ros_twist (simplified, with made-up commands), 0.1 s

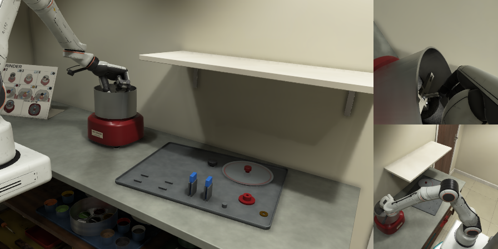R 710 123 995, 9 -51 -86, 99 -1 11, 35, tips 21 28 177, 21 104 178, 9 64 89, -14 61 80, -31 59 73. Base. Camera -279 -826 1355, 81 49 -32, 54 -84 5

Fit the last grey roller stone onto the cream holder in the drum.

twist: {linear: {x: 0.000, y: -0.002, z: -0.022}, angular: {x: 0.00, y: 0.00, z: 0.00}}
gripper: {position: 0.020}
thumb: {thumb_x: 0.000, thumb_y: 0.000, thumb_z: 0.000}
index: {index_x: 0.000, index_y: 0.000, index_z: 0.000}
middle: {middle_x: 0.000, middle_y: 0.000, middle_z: 0.000}
ring: {ring_x: 0.000, ring_y: 0.000, ring_z: 0.000}
little: {little_x: 0.000, little_y: 0.000, little_z: 0.000}
cmd_vel: {linear: {x: 0.000, y: 0.000}, angular: {z: 0.00}}
